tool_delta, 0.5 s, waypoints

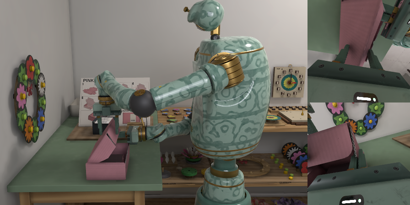R -190 485 1464, -100 4 3, 3 3 100, 2. L -189 435 1359, 3 100 -1, 100 -3 1, 56. Base. Camera 600, 0 22 97, 100 1 0

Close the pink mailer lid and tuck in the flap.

R501501498505501498498 L499493510503500500485 B500500500
